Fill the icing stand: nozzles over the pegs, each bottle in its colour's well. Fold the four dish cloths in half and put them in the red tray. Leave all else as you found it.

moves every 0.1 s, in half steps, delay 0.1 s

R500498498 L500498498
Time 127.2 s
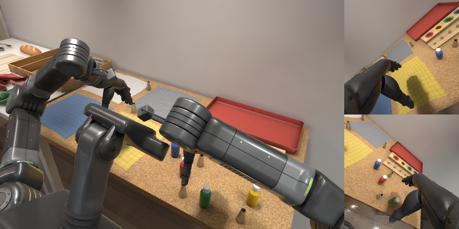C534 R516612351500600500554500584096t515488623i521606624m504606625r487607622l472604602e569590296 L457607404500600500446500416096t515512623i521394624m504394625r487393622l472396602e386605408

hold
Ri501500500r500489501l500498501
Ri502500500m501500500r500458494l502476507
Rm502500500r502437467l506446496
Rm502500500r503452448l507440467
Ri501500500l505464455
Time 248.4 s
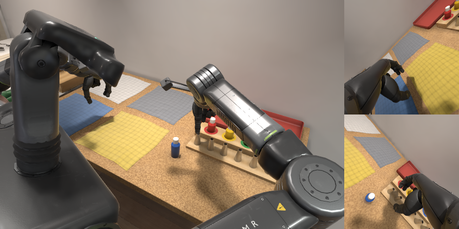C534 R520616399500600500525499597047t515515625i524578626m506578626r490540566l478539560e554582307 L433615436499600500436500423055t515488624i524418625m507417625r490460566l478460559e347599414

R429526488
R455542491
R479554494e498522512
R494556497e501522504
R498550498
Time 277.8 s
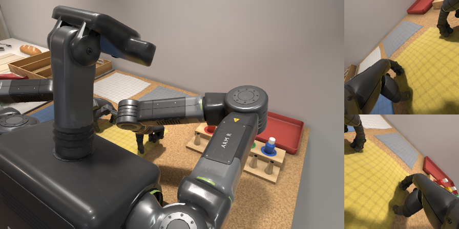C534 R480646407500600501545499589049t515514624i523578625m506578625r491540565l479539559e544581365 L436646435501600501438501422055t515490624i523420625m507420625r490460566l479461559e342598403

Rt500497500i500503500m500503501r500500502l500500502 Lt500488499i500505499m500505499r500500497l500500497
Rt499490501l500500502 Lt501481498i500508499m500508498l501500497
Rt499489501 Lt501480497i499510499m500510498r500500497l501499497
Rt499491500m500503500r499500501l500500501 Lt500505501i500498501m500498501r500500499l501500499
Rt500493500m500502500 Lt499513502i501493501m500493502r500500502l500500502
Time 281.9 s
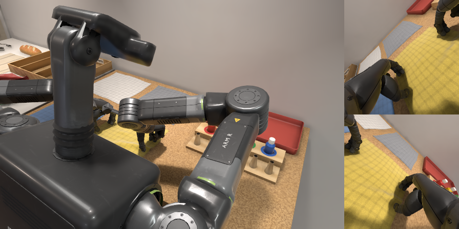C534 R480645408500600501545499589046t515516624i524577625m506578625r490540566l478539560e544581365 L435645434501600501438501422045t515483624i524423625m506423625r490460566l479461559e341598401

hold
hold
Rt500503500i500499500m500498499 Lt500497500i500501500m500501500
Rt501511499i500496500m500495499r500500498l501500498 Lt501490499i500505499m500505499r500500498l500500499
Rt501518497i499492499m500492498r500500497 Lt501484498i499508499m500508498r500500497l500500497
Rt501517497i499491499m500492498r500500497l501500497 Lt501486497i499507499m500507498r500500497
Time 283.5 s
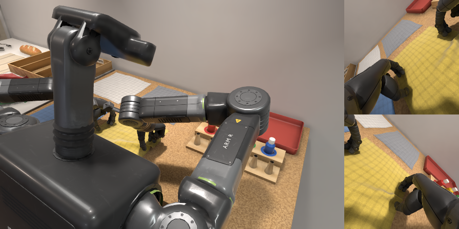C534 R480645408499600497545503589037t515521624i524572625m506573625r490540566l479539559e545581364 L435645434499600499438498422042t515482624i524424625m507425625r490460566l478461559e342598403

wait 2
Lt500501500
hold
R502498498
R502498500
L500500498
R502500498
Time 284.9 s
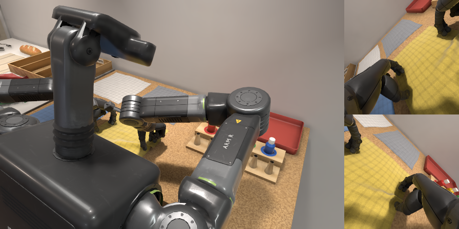C534 R481645409499600497545503589037t515521624i524572625m506573625r490540566l479539559e545582364 L435645434499600499438498422051t515486624i524420625m506420625r490460566l478461559e342598403

hold
Rt500501500i500499500 Lt500497500i500501500m500501500
Rt501508499i500496499m500497499r500500499l500500499 Lt501491500i499504500m500504500r500500498l501500499
Rt500501500i500499500m500499500r500500501l500500501 Lt501485499i499507500m500507499r500500497l501500497
Rt501507499i500496499m500496499r500500499l500500499 Lt501486498i499508499m500508499r500500497
Rt501511498i499494499m500494499r500500497l501500497 Lt500493499i500506499r500500497l501500497
Rt501510498 Lt500499500i500504500m500503500r500500497
Rt500511497i499494499m500494498r500500497l501501497 Ll500500499
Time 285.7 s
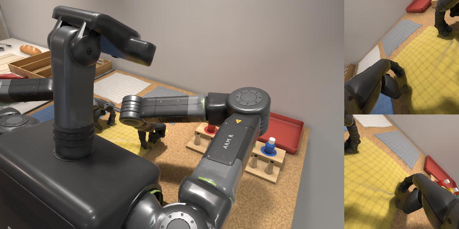C534 R481646409499600497545503589023t516530623i523567624m506568624r490540564l479539558e545582364 L435646434499600499438498422028t516471623i523428625m506428624r490460563l479461556e342598403

Rt499491502i501504501m500503501r500500502l500500502 Lt499505501i500498501m500499501r500500501l500500501
Rm500504502r500500502l500500502 Lt499509501i501495500m500496501r500499504
Rl500499502 Lt499510501i501494500m500495501r500500504l500500502
Rr500500502l500500502 Ll500500502
Lm500497500r500500502
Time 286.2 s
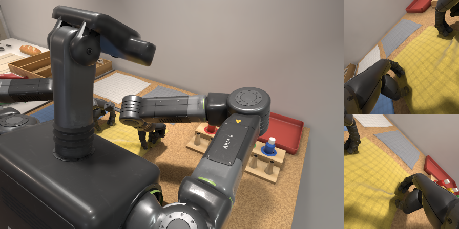C534 R481646409499600497545503589027t515526624i524568625m506568625r490540564l479539558e545582364 L435646434499600499438498422038t515479624i524426625m506426625r490460564l479461557e342598403

Rt500503500i500499500m500498500 Lt500497500i500502500m500502500l500500502
Rt500505500m500499500 Lt501494500i500502500m500502500
R500500498t501515497i499494499m500494498r500501498l500500498 L500500498t501484497i499507499m500507498r500500498l500500499
Rt502523492i498489497m500489496r500500497l501500497 Lt502474493i499512498m499512497r500500497l501500497
Rm500490496r500500497 Li499512498m499511497
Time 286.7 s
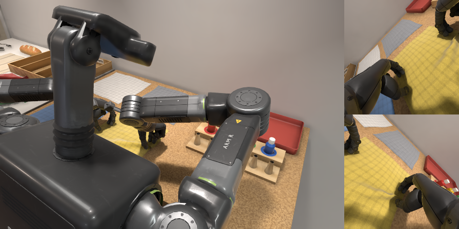C534 R481646409499600497545503589023t515529624i524568625m506567625r490540566l479539560e545582364 L436646434499600499438498422036t515478624i524426625m506427625r490460566l479461559e342598403

Rt499488503i501504501m500504502r500500502l500500502 Lt501492498i499507499m500506499r500500497l501499497
Ri502507503r500500502l500500502 Lt498521506i501492502m501491503r500500502l500500502
Lt498523506r500500502l500501503
Rr500500501l500500501
Li501495501r499500501l500500502
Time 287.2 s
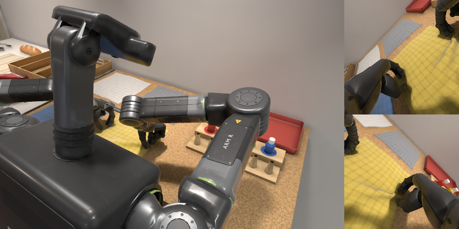C534 R481646409499600497545503589018t515531624i524564625m506564624r490540565l479539559e545582364 L435646434499600499438498422019t515468623i523434624m506433624r491460564l479461557e342598403

Ri500502500 Li500495501m500498501
R500498498t500502500i500499500m500499500 Lt500498500i500498501m500500501r500500501
Rt500506499i500498500 Li500497501m500499501
R500500498t501514497i499494499m500495499r500500497l500500498 Lt501494499i500501500m500501500
Rt502520494i498490497m500491497l501500497 Lt501490498i500504499m500504499r500500497l500500498
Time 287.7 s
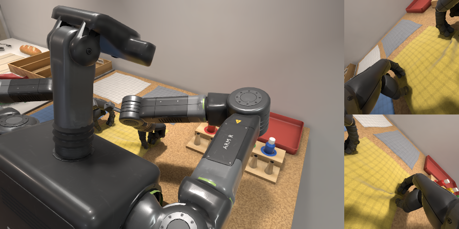C534 R481646409499600497545503589016t515532624i524563625m506564625r490540566l479539560e545582364 L435646434499600499438499422031t515476624i523431625m506430625r490460566l479461560e342598403

R500500498t501514495r500500497 Ll501500497
Rt500504499i500496499m500497499r500500497l501501497 Lt500497500r500500497
Rt499497502i501500501m500501501 Lt500501501i500501500r500500497l501499497
Rt499495502i501501501m500502501r500500497l500500498 Lt499502501m500499500
Rt499494502m500501501r499500497l500500498 Lr500499498l500499499
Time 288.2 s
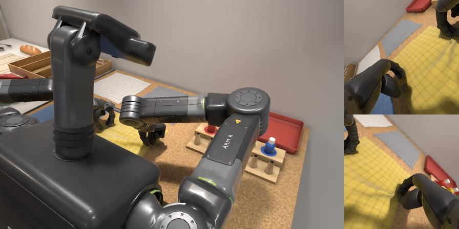C534 R481646409499600497545503589000t516544621i523557624m506558623r491540561l479540555e545582364 L435646434499600499438499422020t516469623i524433625m506433624r490460562l479461556e342598403

Rm500501501r499501498 Lt500501500r500499500
Rt500496501i500501501l500501500 Lt500502500r500499501l500500501
Rt500497501m500501501r500501501l500500501 Lr499500502l500500502
R500496498t500497501i500502501r500500503l500500502
R498494498r500500503l500499502 L500494498t500502500i500500501r500500502l500500502
R496490497502500498500r500500503l501499502 L498490498t500503501m500499501r500500502l500501502
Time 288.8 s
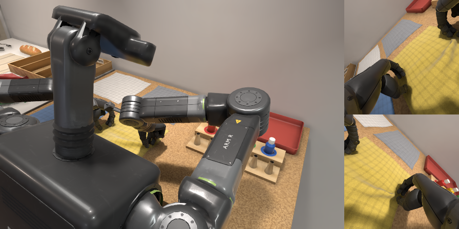C534 R481646409499600497545503589007t515536623i523557625m506559625r490541560l478540555e545582364 L435646434499600499438499422024t515471624i524433625m506432624r490459563l479460557e342598403

R494486497504500499500l501500502 L498486498502500498500i500499500r500500502l500501502
R495484495504500499500t500495500i501504500m500504500r500499503l500500503 L498484498r500500502
R497484495r500500502l500500502 L500486498t500501500
R496488497502500498500r500500502l500500502 L500488498
hold
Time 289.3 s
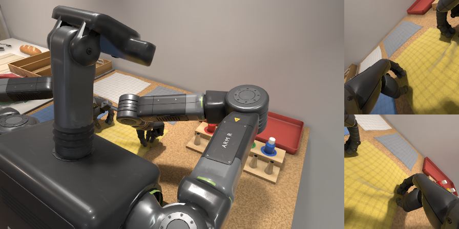C534 R480643408500600499545501589015t515532624i524562625m506563625r490540565l478539559e544580365 L435643434500600500438500422028t515474625i524432625m506431625r490459566l478461559e342598402

R500496498r500500501
Rt500500501
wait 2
Lt500502500i500496501m500502499
Lt500512502i498485503m499514489
Lt500525501i495475501m499524471
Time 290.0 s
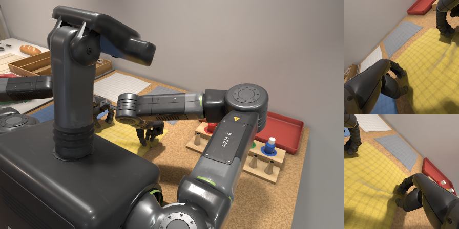C534 R479642409500600500545500589017t515531625i524563625m506563625r490540566l478539560e543580365 L435642434500600500438500422029t515475625i524431626m506432625r490459566l478461559e342598402

Lt501531499i494472498m500520459
Lt500525497i494479496m501507466
Lm501501484
Lm500501494
Lm500501496
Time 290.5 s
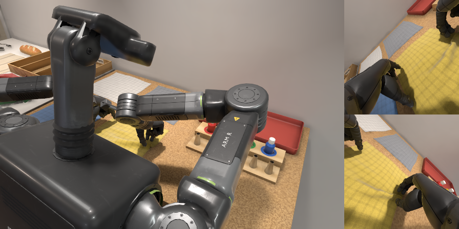C534 R479642409500600500545500589017t515531625i524563625m506563625r490540566l478539560e543580365 L435643434500600500438499422070t515511623i516396624m506455579r490459566l478461559e342598402

hold
Rt500497500i499505501m500498499
Rt500486502i498518503m499488489
Rt500471502i496530502m499480471
Rt500465499i493533498m499485462
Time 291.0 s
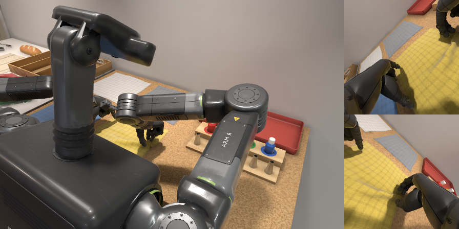C534 R479642409500600500545500589023t515526625i523570627m506559621r490540566l478539560e543580365 L435643434500600500438499422072t515512623i516395624m506456575r490459566l478461559e342598402

Rt500472496i494523495m501495465
Ri495511496m501500481
Ri498506498m501500492
hold
Lt500494501i499501500
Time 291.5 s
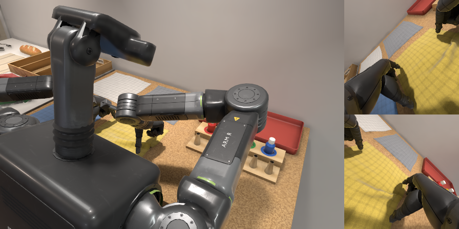C534 R479642409500600500545500589069t515488623i515602625m506544576r490540566l478539560e543580365 L435643434500600500438499422072t515512623i516395624m506456575r490459566l478461559e342598402

R497498493502500500500m500500499 Lt500488501i499507501
R494500487504500499500 Lt500485501i500511501
R491502480507498497500 Lt500492500i500514501
R489502478507498497500 L500500498t500493501i500509501m500500499
R491506482504500499500 Lt500498500i500501500
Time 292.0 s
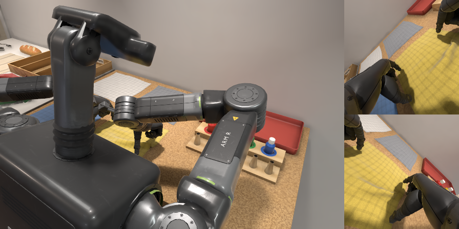C534 R478643407501600503545497589072t515488623i515606624m506544574r490540566l478539560e542580365 L435643434500600500438499422051t515498624i515407625m506456575r490459566l478461559e342598402

R494510489 Lt500496500i500502500
R497510493 L501498496t501487500i501513500m500500498r500500498l501500499
R499508496 Lt500500499i500502500m500500501r500501500l501500501
R501504496 L503500496t500504500m500500501l500500501
Lr500500501
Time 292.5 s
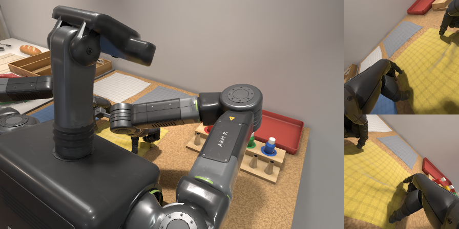C534 R477645404502600504545495589072t515488623i515606624m506544574r490540566l478539560e541581366 L435643434500600500438499422036t515488625i515418626m506456573r490460565l479461559e342598402

R499498496
R497498493 L500498498502500500500
R496498489 L501498496
R494498487e493510505 L501500496
R492498487e493518507
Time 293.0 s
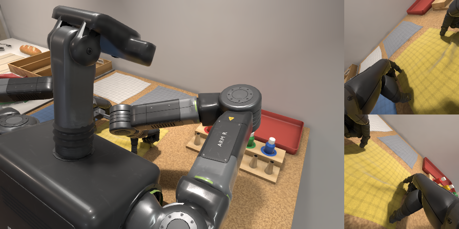C534 R476645404502600504545495589072t515488623i515606624m506544574r490540566l478539560e541581367 L435643434500600500438500422046t515495625i515412626m506456574r490460566l478461560e342598402

R492498488e495522507
R492498488e495514505
R494498487502500498500e493506505 L502498498
R492498487
R492498487 L501500496
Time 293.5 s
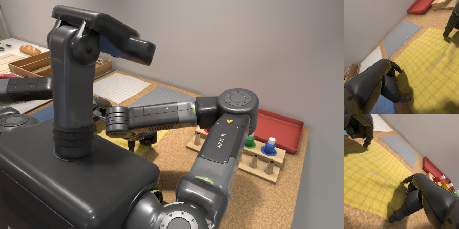C534 R474645401502600505545495589072t515488623i515606624m506544574r490540566l478539560e539585368 L435644434500600500438500422046t515495625i515412626m506456574r490460566l478461560e342598402

R494498487
R494498487t501500500
R494498489
R493498491 L502498498
R497498493
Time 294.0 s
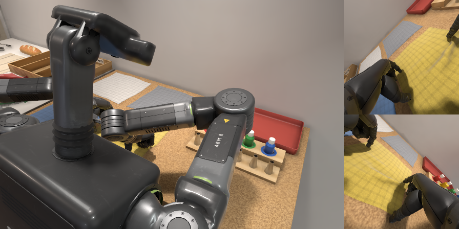C534 R472645398502600505545494589072t515488623i515606624m506544574r490540566l478539560e538585369 L435644433500600500438500422046t515495625i515412626m506456574r490460566l478461560e342598402

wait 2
L501498496
hold
R502494500
R505490505
R511492510
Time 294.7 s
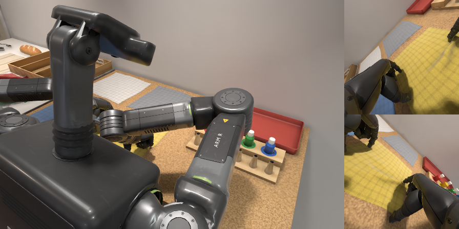C534 R472645398503600505545494589072t515488623i515606624m506544574r490540566l478539560e537585369 L435644433500600500438500422046t515495625i515412626m506456574r490460566l478461560e342598402

R512496512
R513498516
R515498517
R515498517
R512498512
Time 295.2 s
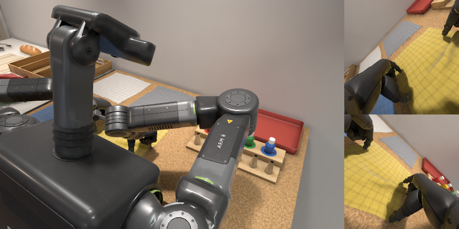C534 R475644402503600505545494589072t515488623i515606624m506544574r490540566l478539560e540585368 L435644433500600500438500422046t515495625i515412626m506456574r490460566l478461560e342598402

R509502510
R505506505500500502500
R504506501
R502504498
hold
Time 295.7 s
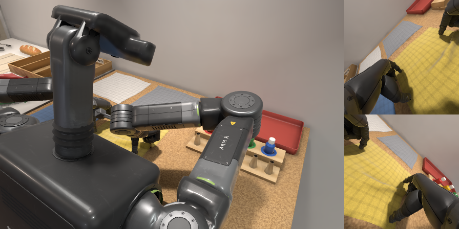C534 R477646404502600504545495589072t516488623i515606624m506544574r490540566l478539560e542586367 L435644433500600500438500422046t515495625i515412626m506456574r490460566l478461560e342598402

Rt499501500
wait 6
Rt499502500
hold
hold
R499500496t499502500
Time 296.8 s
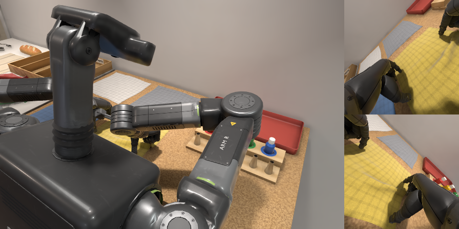C534 R477646404502600504545496589072t515488622i515606624m506544574r490540566l478539560e542586367 L435644433500600500438500422046t515495625i515412626m506456574r490460566l478461560e342598402

R497500493t499503500
R496500489t499504501
R494500487
R492500487
R492500487e491494505
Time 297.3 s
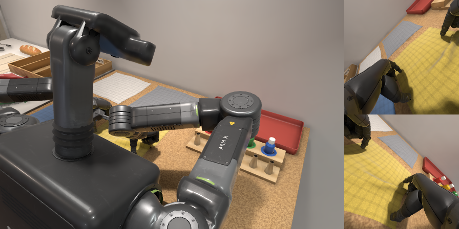C534 R476646403502600504545495589066t514493623i515606624m506544574r490540566l478539560e541586367 L435644433500600500438500422046t515495625i515412626m506456574r490460566l478461560e342598402

R490502484t501498499
R490502484
R490502484t502495499
R490502484t503494500
R490502484
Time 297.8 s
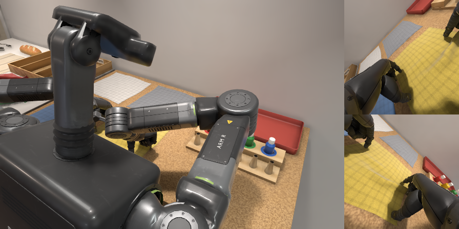C534 R474646400502600504545495589062t514497624i515606624m506544574r490540566l478539560e540585368 L435644433500600500438500422046t515495625i515412626m506456574r490460566l478461560e342598402

R490502484t503495499
R492502487t504495499
R492502487
Rt504495500
Rt503495499
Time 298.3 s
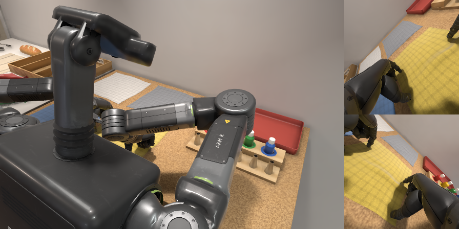C534 R472645398502600504545495589063t516497624i515606624m506544574r490540566l478539560e538585369 L435644433500600500438500422046t515495625i515412626m506456574r490460566l478461560e342598402

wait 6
Rt502496499
hold
hold
hold
Rt501496500
hold
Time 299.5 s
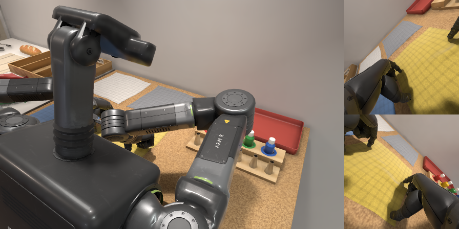C534 R472646398502600504545495589064t517496624i515606624m506544574r490540566l478539560e538585369 L435644433500600500438500422046t515495625i515412626m506456574r490460566l478461560e342598402

Rt501496499
hold
Rt501497499
Rt501496499
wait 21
Rt502496499
hold
hold
hold
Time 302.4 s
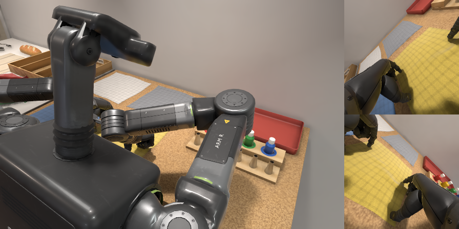C534 R472646398502600504545495589065t517495623i515606624m506544574r490540566l478539560e538586369 L435644433500600500438500422046t515495625i515412626m506456574r490460566l478461560e342598402

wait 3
R497500495
R495500493
R493500491
R494500489t502497500
R494500489
R493500491
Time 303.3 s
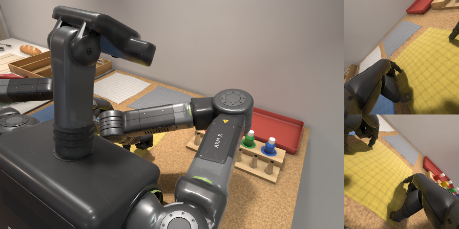C534 R471646397502600504545495589065t517495623i515606624m506544574r490540566l478539560e537586369 L435644433500600500438500422046t515495625i515412626m506456574r490460566l478461560e342598402

R495502491
R495502491
hold
hold
hold
R500494500 Lt500503500i500496500
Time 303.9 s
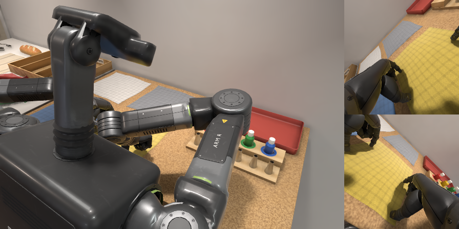C534 R471646396502600504545495589063t517496624i515606624m506544574r490540566l478539560e536586370 L435644433500600500438500422046t515495625i515412626m506456574r490460566l478461560e342598402

R505486509498500500500 Lt500509500i500490500
R516486525498500500500t499496500 Lt500513499i500487499
R527492535498500502500t497496500 Lt500513498i500488498
R532496540498500502500t497497500e527496486 Li500492498
R530498539496500501500t498498500e522496487
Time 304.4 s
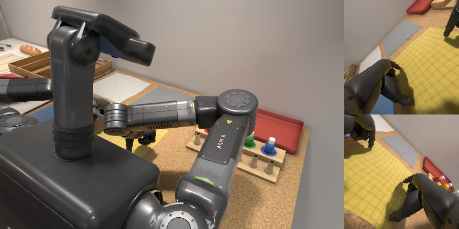C534 R473644400501600502545497589070t517490623i515606624m506544574r490540566l478539560e539585368 L435644433500600500438500422065t515508624i515398625m506456574r490460566l478461560e342598402

R523502532
R517506521
R509506510500500502500
hold
hold
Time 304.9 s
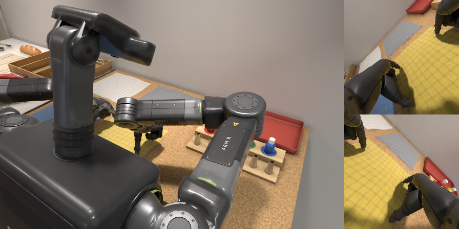C534 R479645408500600500545500589072t515488623i515606624m506544574r490540566l478539560e544586366 L435644433500600500438500422071t515512623i515394623m506456574r490460566l478461560e342598402

hold
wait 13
L500500498
R500500498 L500502498
R500502498 L500504498
R500502498 L500504498
